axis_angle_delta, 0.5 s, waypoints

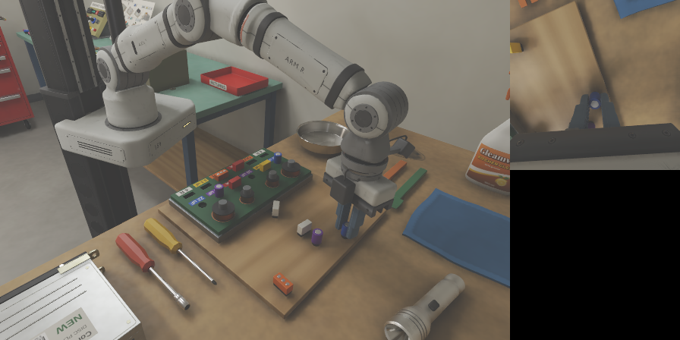R 740 -246 37, 0 -1 -100, 81 -59 0, 17. Camera 743 -713 443, -30 77 -55, 92 38 2

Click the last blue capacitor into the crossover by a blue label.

position: -0.3 0.0 1.7; rotation: 0.98 -0.10 -0.16 0.1; gripper: 0.0
